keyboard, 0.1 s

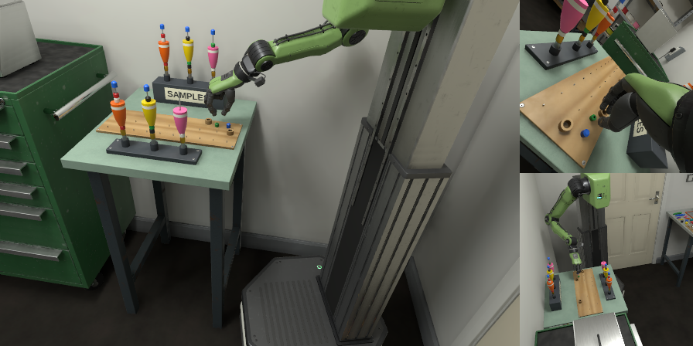R -96 492 995, -10 98 15, -99 -9 -8, 13, tips 15 32 124, 23 61 125, 6 61 126, -10 40 66. Base. Camera 548, 4 59 81, 100 -7 0

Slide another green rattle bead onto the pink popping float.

> a2 f10
